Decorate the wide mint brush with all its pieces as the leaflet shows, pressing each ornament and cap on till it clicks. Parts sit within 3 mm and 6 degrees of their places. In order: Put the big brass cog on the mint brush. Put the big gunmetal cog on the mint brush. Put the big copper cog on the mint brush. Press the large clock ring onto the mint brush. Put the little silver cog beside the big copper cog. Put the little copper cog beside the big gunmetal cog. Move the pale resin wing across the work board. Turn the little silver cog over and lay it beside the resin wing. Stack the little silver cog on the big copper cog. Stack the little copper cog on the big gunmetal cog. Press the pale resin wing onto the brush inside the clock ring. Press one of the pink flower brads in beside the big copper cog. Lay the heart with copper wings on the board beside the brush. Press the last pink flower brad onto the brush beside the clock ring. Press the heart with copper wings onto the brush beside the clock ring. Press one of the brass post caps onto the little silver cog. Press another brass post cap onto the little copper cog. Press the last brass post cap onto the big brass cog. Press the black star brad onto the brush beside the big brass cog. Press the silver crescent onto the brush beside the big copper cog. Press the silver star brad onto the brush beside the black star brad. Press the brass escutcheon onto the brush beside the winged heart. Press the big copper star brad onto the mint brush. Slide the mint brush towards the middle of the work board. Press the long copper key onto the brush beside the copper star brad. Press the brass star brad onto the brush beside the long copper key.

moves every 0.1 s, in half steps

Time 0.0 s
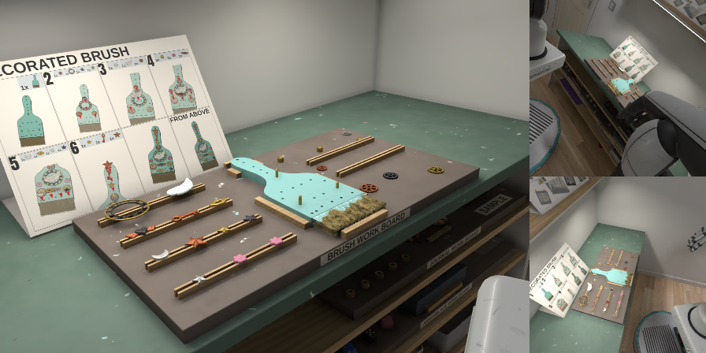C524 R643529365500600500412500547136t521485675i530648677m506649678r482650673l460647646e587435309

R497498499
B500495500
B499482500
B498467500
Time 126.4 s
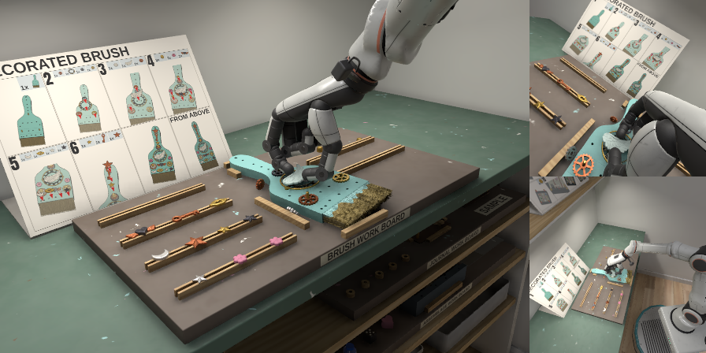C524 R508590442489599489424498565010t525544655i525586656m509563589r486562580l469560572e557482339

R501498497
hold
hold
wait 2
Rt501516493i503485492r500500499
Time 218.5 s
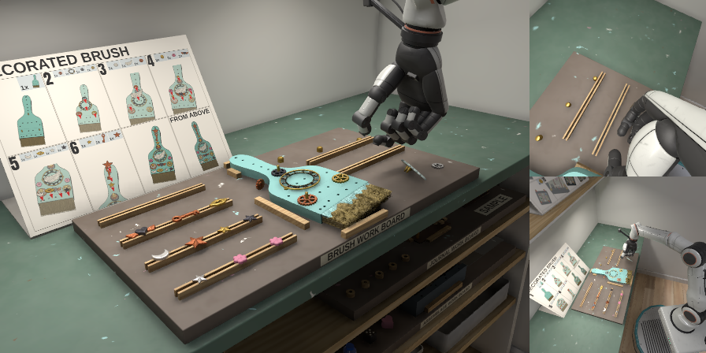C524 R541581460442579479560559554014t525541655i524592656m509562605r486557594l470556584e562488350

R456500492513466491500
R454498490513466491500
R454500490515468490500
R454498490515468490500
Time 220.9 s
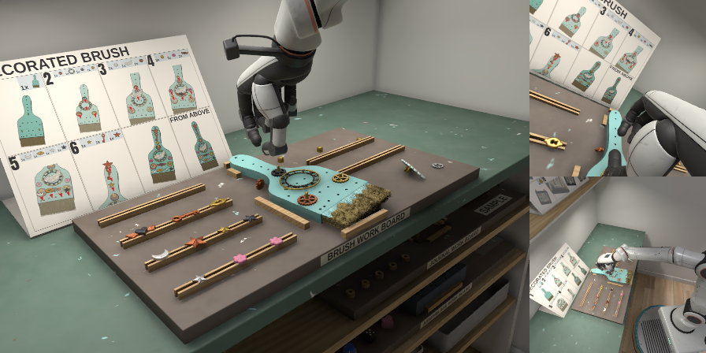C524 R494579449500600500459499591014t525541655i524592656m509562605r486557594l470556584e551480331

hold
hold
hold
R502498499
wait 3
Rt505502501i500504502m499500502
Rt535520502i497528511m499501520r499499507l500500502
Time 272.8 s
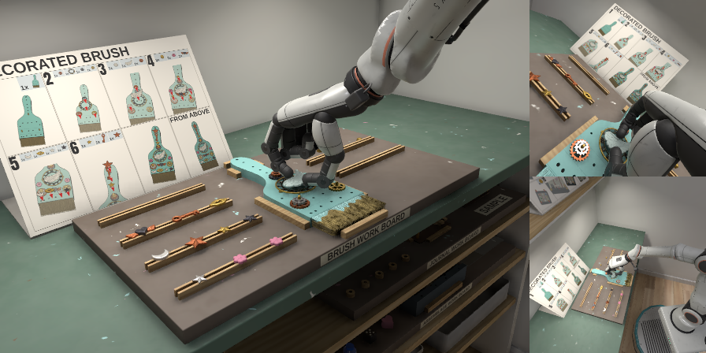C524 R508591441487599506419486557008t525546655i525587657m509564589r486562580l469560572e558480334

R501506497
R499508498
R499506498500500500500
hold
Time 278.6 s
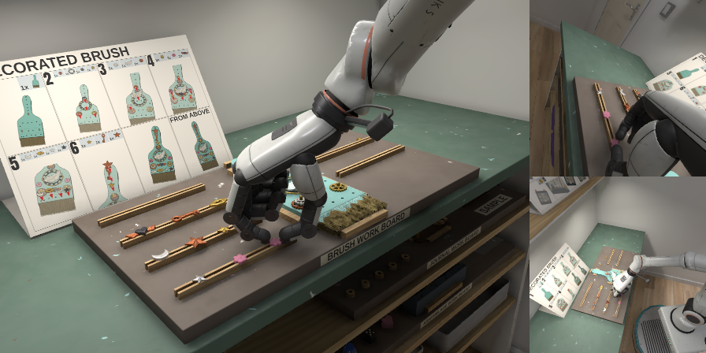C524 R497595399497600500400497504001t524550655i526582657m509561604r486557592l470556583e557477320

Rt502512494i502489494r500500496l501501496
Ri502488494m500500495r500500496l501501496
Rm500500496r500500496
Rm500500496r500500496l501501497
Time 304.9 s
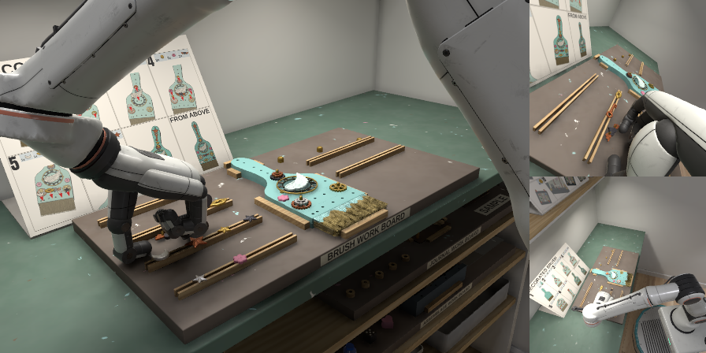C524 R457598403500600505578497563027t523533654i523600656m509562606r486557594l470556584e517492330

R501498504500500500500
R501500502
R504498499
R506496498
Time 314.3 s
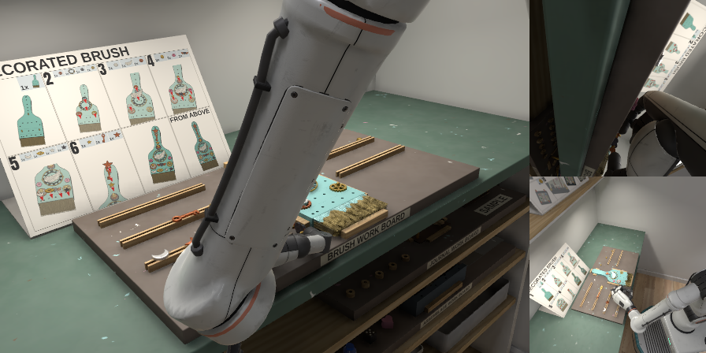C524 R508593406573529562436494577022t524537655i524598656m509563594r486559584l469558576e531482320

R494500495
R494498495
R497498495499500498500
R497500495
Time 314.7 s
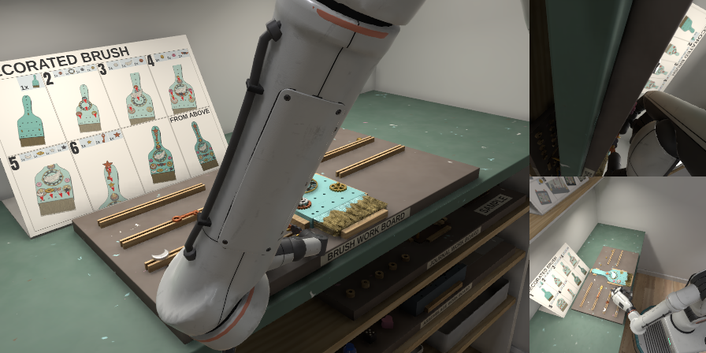C524 R506593405573529563436494577022t524537655i524598656m509563594r486559584l469558576e531482319

R497500495500500500500
R495498493
R494498495
R494500495
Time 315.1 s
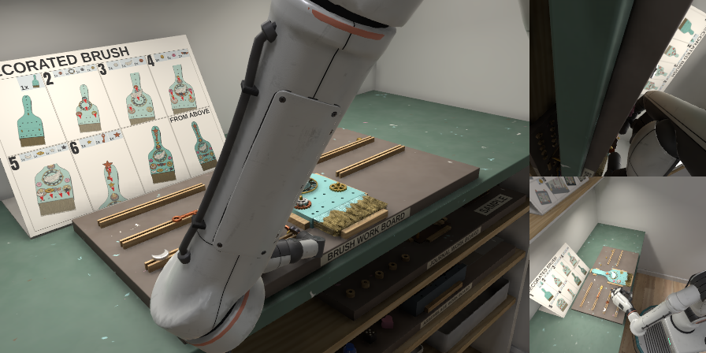C524 R505593404573529563436494577022t524537655i524597656m509563594r486559584l469558576e530483319

R495500496
R497500495t500502499l501500500
R497500495t500502500i500499500
R497500495i500496501m500499512r500498510l501498509
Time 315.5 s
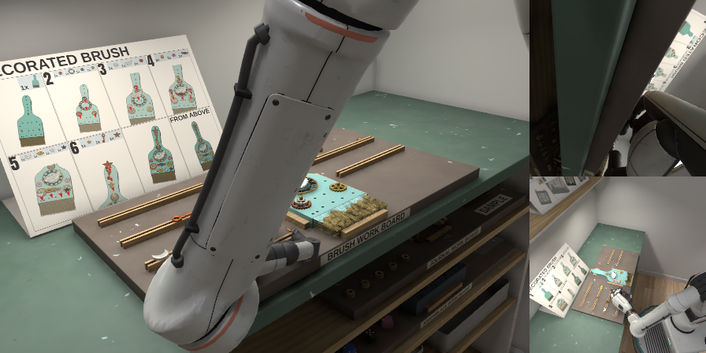C524 R504593402573529563436494577017t524540654i524595656m509563594r486559584l469558576e529483319

Rt500502501
Rt500503501i500496501
Ri501495500
Rt501503500i501495500
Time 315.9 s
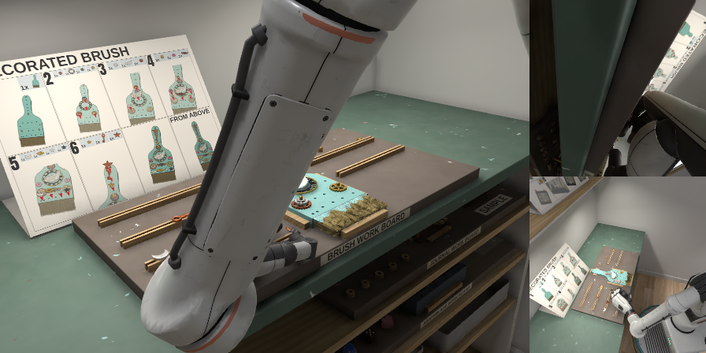C524 R503593402573529563436494577012t524543655i525590657m509562605r486557594l470556585e529483318

Rt501503500i501495500
Rt500503500i500495500
Rt500503500i500495500
Rt500503500i501495500
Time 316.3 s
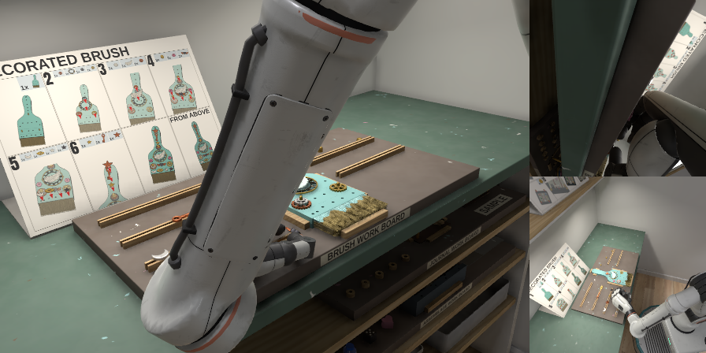C524 R503593402573529563436494577005t524546655i525584657m509562606r486557594l470556585e529483318

Rt500504500i501495500
Rt500504500i501494500
Rt500504500i500494500
Rt500504499i500499499
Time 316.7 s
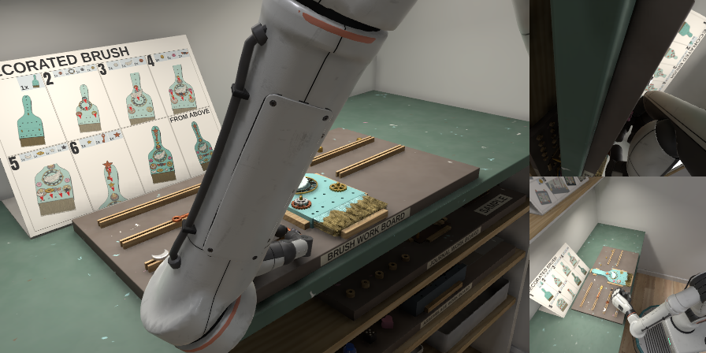C524 R503593402573529563436494577000t524550655i526579658m509562606r486557594l470556585e529483318

Rt500504500
R502496499498500501500t500498500i499507499
R502490499496500505500t500491500i498513499
R500482500493502512500t499484501i497518499
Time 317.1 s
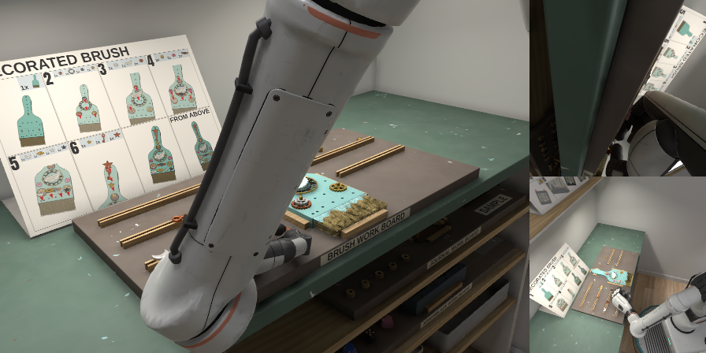C524 R503592402572530562436494577002t525550655i525584656m509562606r486557594l470556585e531482318

R502478503487506521500t499482500i498517500
R503476505482508527500t498486502i498512503
R505478507481508530500t499492502
R505482507480506531500
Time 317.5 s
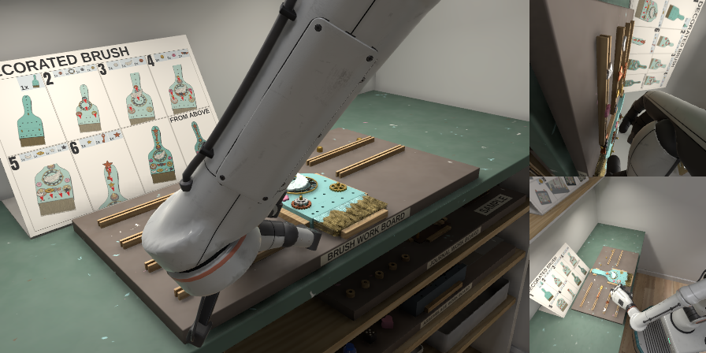C524 R503589402568549554441492581029t523532657i523602658m509562606r486557594l470556585e544478314

R506486508480506531500
R507490507481506532500
R507492507481506532500
R507494507481506530500
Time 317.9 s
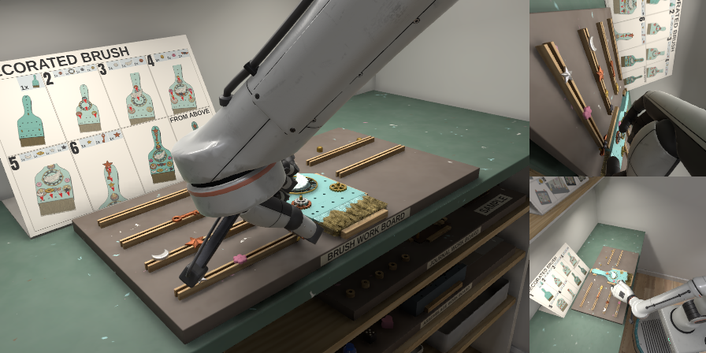C524 R504588403556571542447492584030t523531657i523603659m509562606r486557594l470556585e557476309

R507496507481506530500
R508498504480506531500
R508498504481506532500
R509500506483504531500
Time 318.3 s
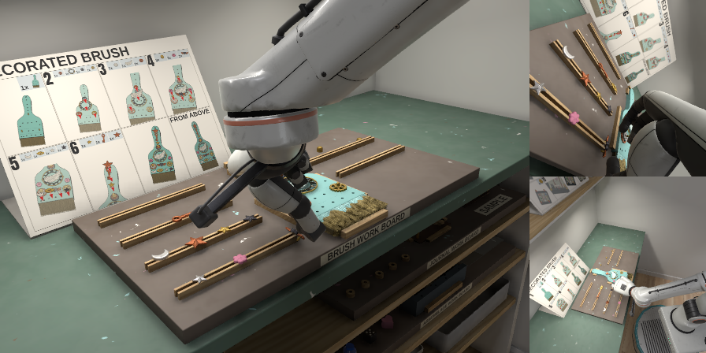C524 R504589404540587528453493588030t523531657i523603659m509562606r486557594l470556585e564476303

R509502506483504528500
R508502504484504526500
R505500504485504525500
R506502505487504523500
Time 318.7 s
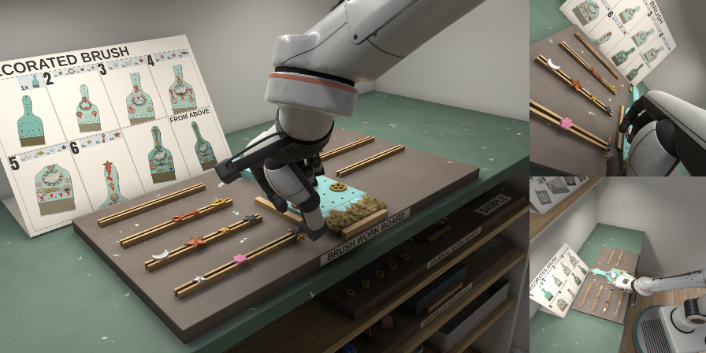C524 R505590404522596516456495590030t523531657i523603659m509562606r486557594l470556585e567476299

R508504504489502520500
R507504503490502517500
R504504502490502514500
R504504502493502512500
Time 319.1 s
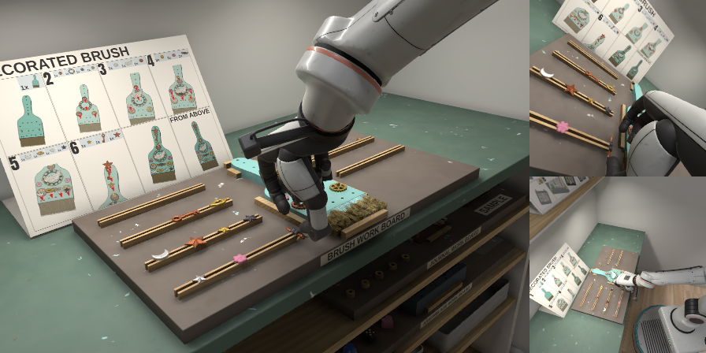C524 R505591405510599508458497591030t523531657i523603659m509562606r486557594l470556585e567476298

R504504502495502511500
R503504501494502509500
R503506501496500508500
R501504502497500507500
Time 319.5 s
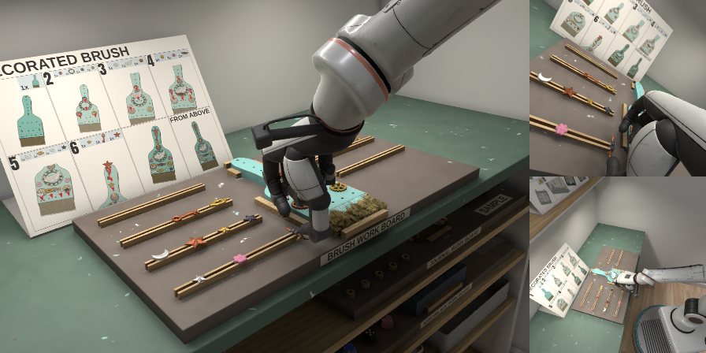C524 R505592405503600504459498591030t523531657i523603659m509562606r486557594l470556585e566476298

hold
hold
R498500501493498497500
R496498501485496496500
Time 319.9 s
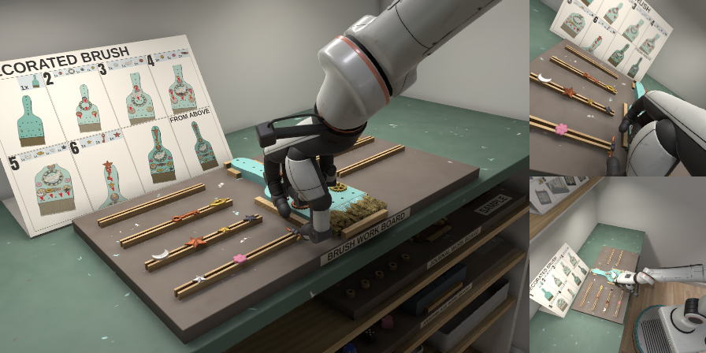C524 R505593405502600501459500591030t523531657i523603659m509562606r486557594l470556585e566476299

R494500502481494496500
R496504501481494496500
R497508499
R500510500
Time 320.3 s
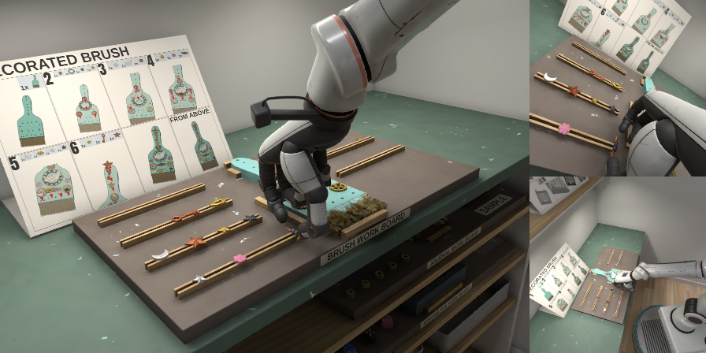C524 R504594405505599489456512589030t523531657i523603659m509562606r486557594l470556585e562476305

R502510499
R502510499t500501498
R501506497t500503499i500497499m500500498r500500499l500500499
R501504497t501501498i501498498m499500500r499500500l501500500
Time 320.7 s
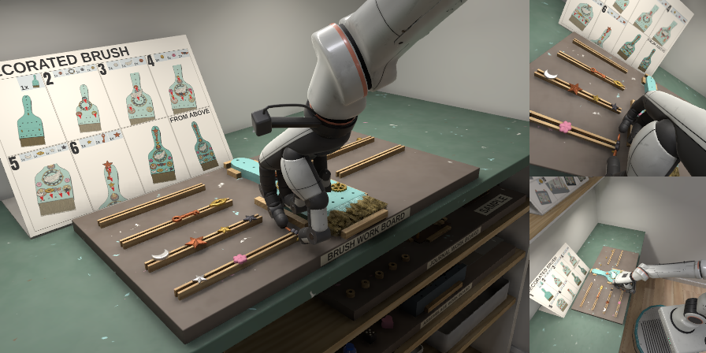C524 R504596404505599489456512589030t523531656i523603659m509562606r486557594l470556585e562476305

R500502500t500501500i500498499m500500499r500500499l500500499
R500502500t500502500i500498500m500500496r500501496l500501497
R500502500t500500499i500500499m500500501r500500501l500500501
R502504499t500501500i500499499m500500501r500500501l500500501
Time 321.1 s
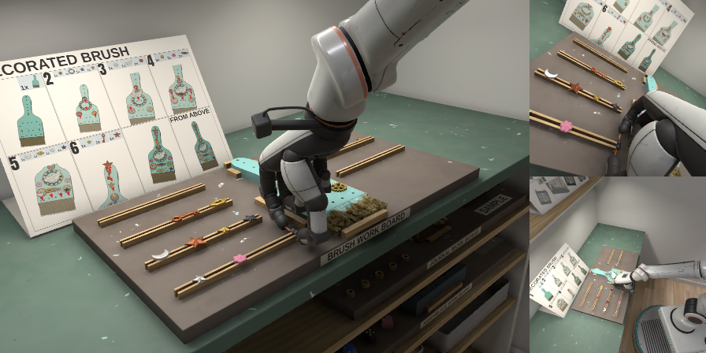C524 R504596404505599490456512589026t523533656i523600658m509562603r486557591l470556582e562476306

Rt500501500i500499499m500500498r500500498l501500498
Rt500502500i500498499
Rt500502499m500500495r500500496
Rt500501498i500499499m500500496r500501497l500501497
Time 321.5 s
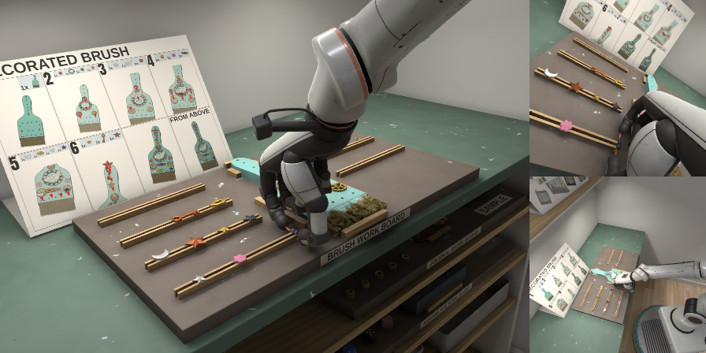C524 R504597404505599490456512589026t523533655i523599656m509562601r486557589l470556581e562476306

Rt501500499m500500498r500501498l500500499
Rm500500501r500501500
R500500500i500500501r500500502l500499502
Rm500500502
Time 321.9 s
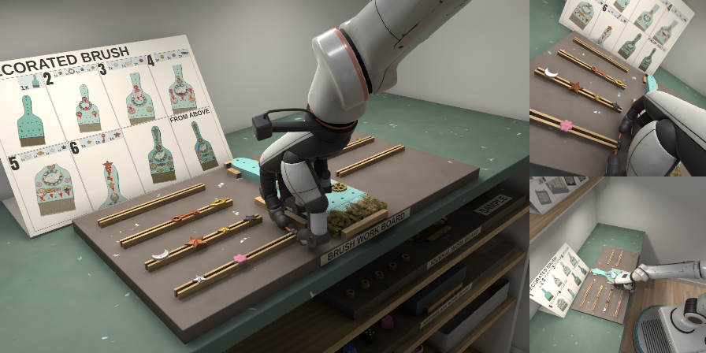C524 R504597404505599489456512589026t524533654i523600656m509562600r486558588l470556580e562476306

Rm500500502r500500502
R499500498i500500499m500500502l501500501
Rt499500500r500500502
R500500500m500500501l501500501
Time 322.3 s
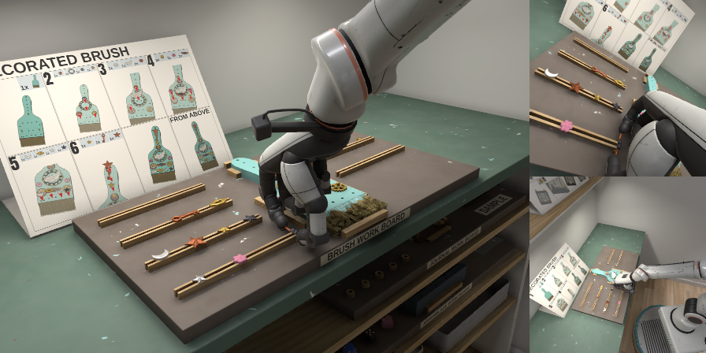C524 R504597404505599489456512589027t524533654i523600656m509562602r486558590l470556582e562476306

Rt500502500i500498500m500500499r499500500
Ri500497500m500500497r499500497l500501498
Rt501504499i501496499m500500495r500500496l500500496
R500496500r500500496l500501496
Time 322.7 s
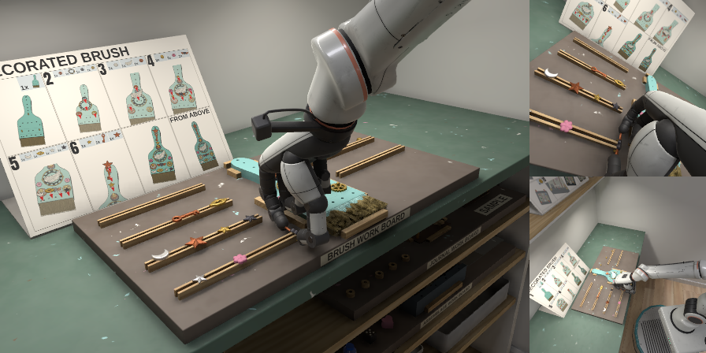C524 R504597404505599489456512589026t523533655i524599656m509562599r486558589l470556580e562476306

R503492501t500504499m500500496r500501496l500501497
R503490501m500501497l500501498
R501490502i500498500r500501498
Rl501500499
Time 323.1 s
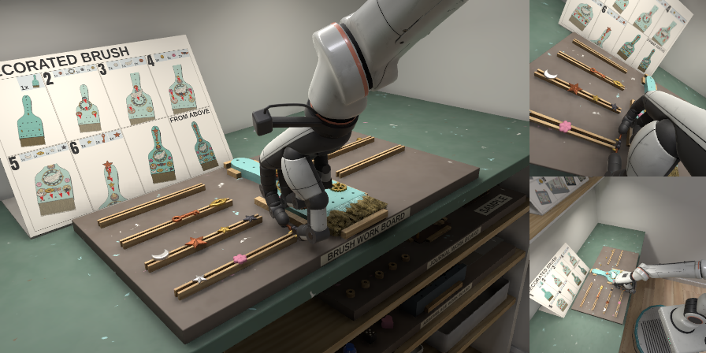C524 R505595405505599489456512589023t523536654i524598656m509563595r486559585l469557577e562476305

Rm500500499r500501499
Ri500497499
Rt500502500
R502496499
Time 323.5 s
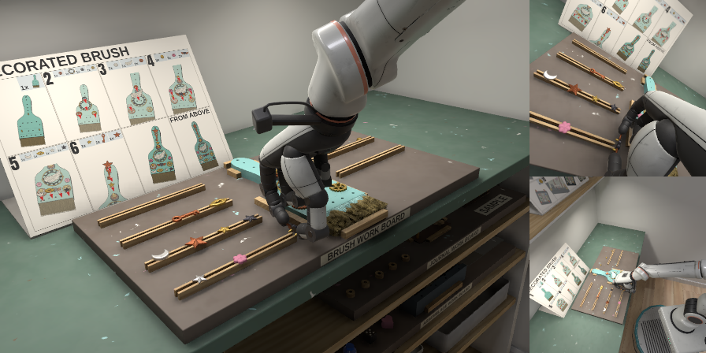C524 R505595405505599489456512589023t523536654i524597656m509563594r486559584l470557576e562476305

R502490499501500497500
R500488500505498494500
R498488497509496489500
R495490493512496485500t501502500i500498500
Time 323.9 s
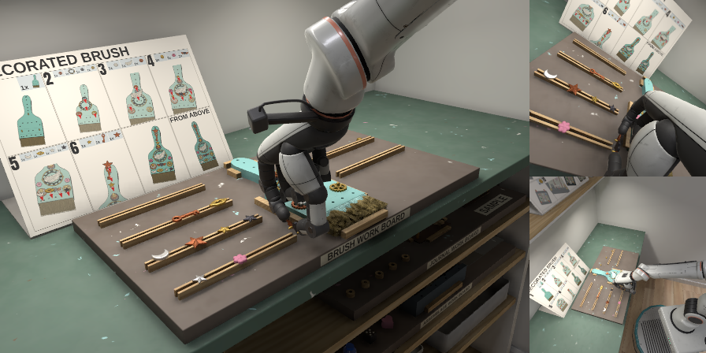C524 R505593405509599493455510589021t523537654i524596655m509563594r486559584l470557576e563476303

R494492492515496483500
R493496490516496482500
R493498490517496479500t500503499i500498500
R492500491518494476500
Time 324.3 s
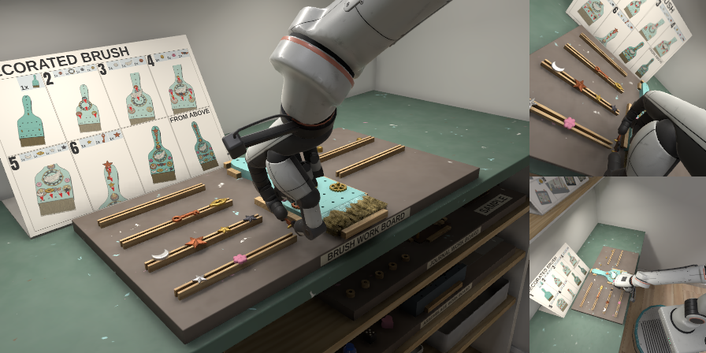C524 R504592403523597505454506589021t524537655i524596656m509563594r486559584l470557576e564476302

R492502491521494474500i500497499
R493502493522494473500t500503499
R493502493521492474500
R493504493521492474500
